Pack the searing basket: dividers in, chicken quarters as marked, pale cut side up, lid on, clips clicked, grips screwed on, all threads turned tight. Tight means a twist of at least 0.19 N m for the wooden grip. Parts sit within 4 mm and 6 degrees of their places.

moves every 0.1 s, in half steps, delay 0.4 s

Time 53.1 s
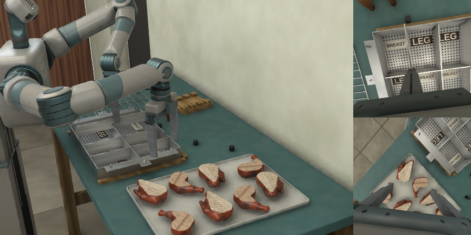C524 R480688610500600500548500588128e409627562 L424718733500600500541500409003e435607805

L495504507
L496506505
L496510505
L497512503
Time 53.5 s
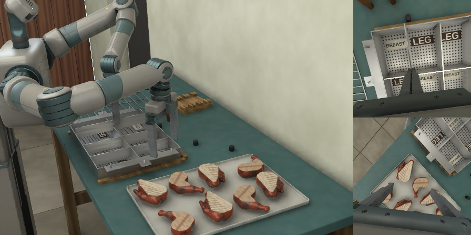C524 R480688610500600500548500588128e409627562 L424719734500600500541500409003e436609806

L498510499
L499506497
L499504497
L499504497
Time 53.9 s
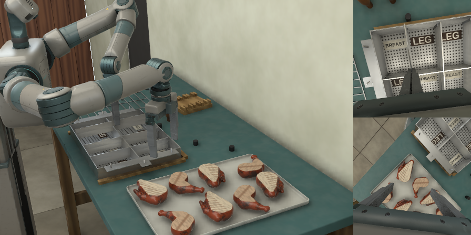C524 R480688610500600500548500588128e409627562 L424721734500600500541499409003e436610806

L497504501
hold
hold
hold
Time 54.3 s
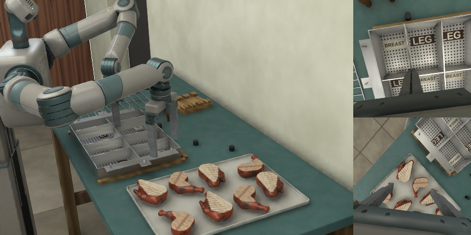C524 R480688610500600500548500588128e409627562 L424722733500600501541500409003e437611805

L497508501
L497518503e506514500
L497524503e508518496
L499522504e507516498
L497514503e505512498
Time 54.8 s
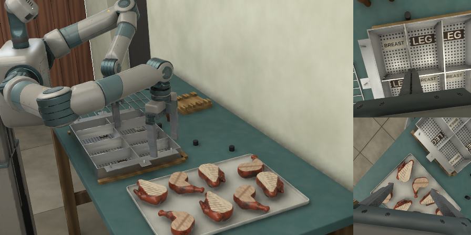C524 R480688610500600500548500588128e409627562 L424723733500600500541500409003e437612804

Le503506499
hold
hold
L497502501500500500510
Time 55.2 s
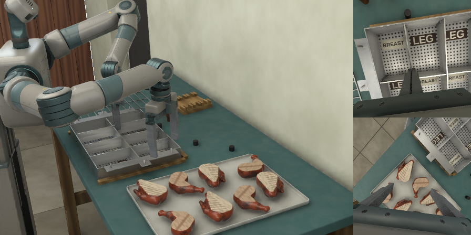C524 R480688610500600500548500588128e409627562 L424726734500600500541500409003e438614804

L497502501500500500506
L497494501
L497480501
L497458501
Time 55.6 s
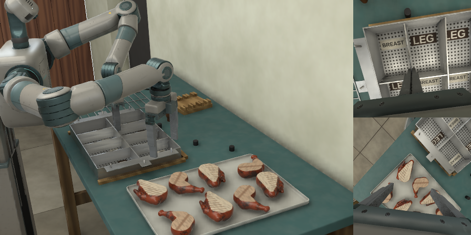C524 R480688610500600500548500588128e409627562 L424727734500600500541500409003e439614804

L497438501
L497426503e473444516
L497430503e473446516
L497444501e478458513
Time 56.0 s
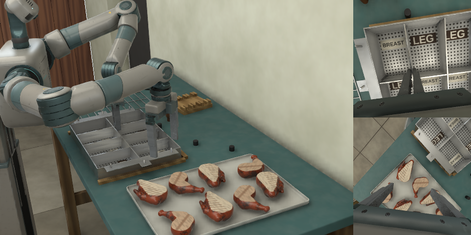C524 R480688610500600500548500588128e409627562 L424726734500600500541500409007e438614804

L497462501e486476510
L499476502e493490508
Le496494505
hold
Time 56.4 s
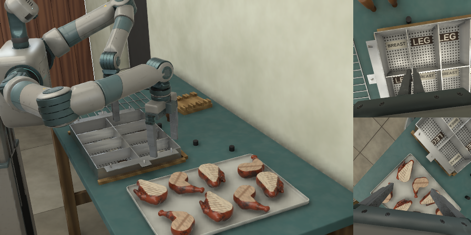C524 R480688610500600500548500588128e409627562 L424713734500600500541500409007e433604807

hold
hold
hold
B499496503
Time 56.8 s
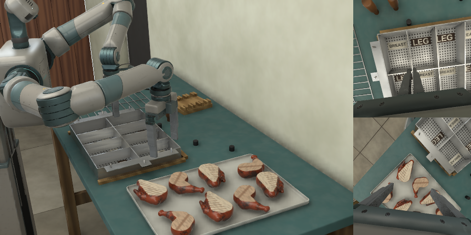C524 R480688610500600500548500588128e409627562 L424710734500600500541500409007e432602807

B498488507
B497479513
B496470518
B495462523
B495455528
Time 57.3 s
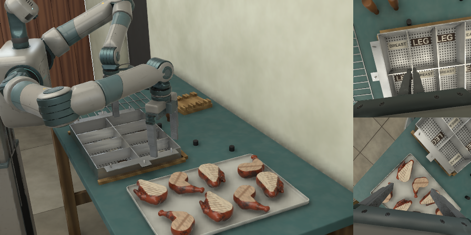C524 R481687610500600500548500588128e410627561 L424710733500600500542500409007e431602806

B494449532
B493443535
B493439538
B493436540
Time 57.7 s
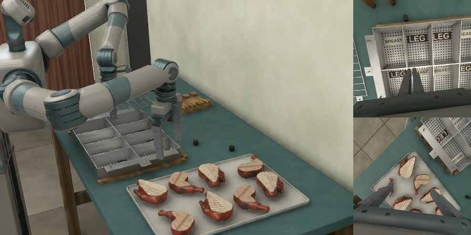C524 R485688605500600500543500590128e416627554 L422710725500600500546500411007e427602800

B493433541
B492432542
B492432542
B492433541
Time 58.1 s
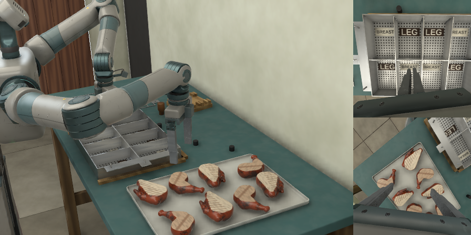C524 R495688598500600500533500594128e431627541 L419710711500600500555500417007e417602786

B493435540
B493439538
B494444535
B494450531
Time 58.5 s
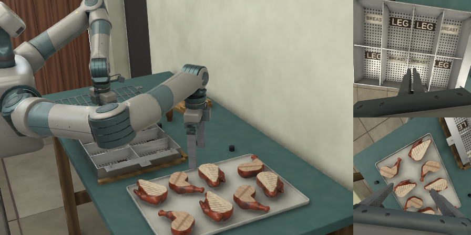C524 R509688589500600500520500598128e456627523 L419710691500600500566500425007e405602763

B495457527
B495464523
B496471518
B497480513
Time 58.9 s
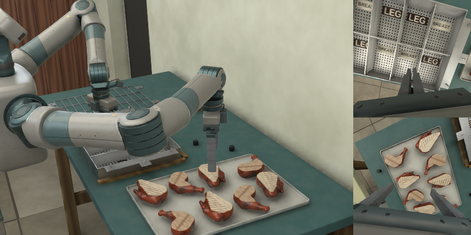C524 R520688585500600500511500599128e471627515 L420710677500600501573500431007e400602751

B499489507
hold
hold
hold
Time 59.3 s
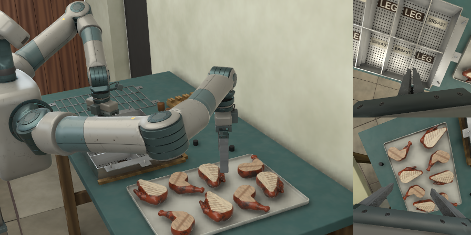C524 R527688582500600500504500600128e485627508 L422710668500600501577500436007e396602738

hold
hold
hold
hold
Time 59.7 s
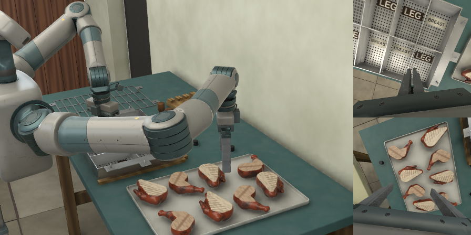C524 R527688583500600500504500600128e486627508 L422710668500600500577500437007e396602738

hold
hold
R490496503500512500460 L491492518
R486498503500526500460 L484484539
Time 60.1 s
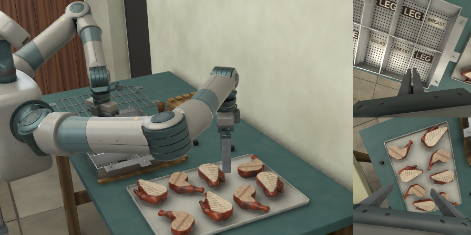C524 R528688582500600500504500600128e486627508 L422710668500600500577500437007e396602737

R477498504500548500460 L470470576
R469496508500562500500 L457460610e372492581
R464496510500572500500 L448450634e339494590
R462496511500576500500 L444448646e322502584
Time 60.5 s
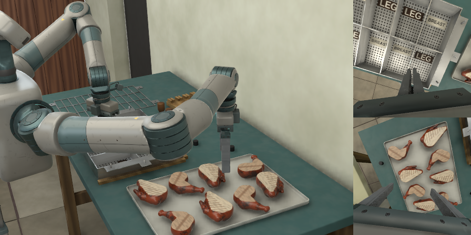C524 R527688582500600500510500600128e486627508 L421709670500600500577500437007e394601739

R462498510500578500485 L442446647e315514573
R465500508500578500500 L438448645e313524561
R465512508500576500500 L427450641e312536548
R467526509500572500500 L413454638e310548536
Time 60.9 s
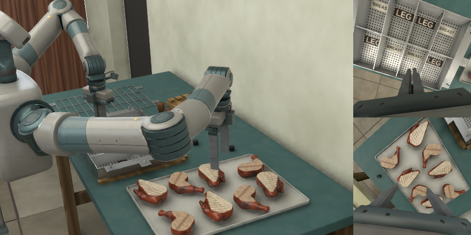C524 R522688584500600500547500588088e485626507 L414702691500600500577500437007e368600754

R472552507500558500500 L397460628e310562524
R481574506500540500500 L384466619e315588515
R489590502500522500500 L371474606e320612504
R496592500 L362480596e323626490
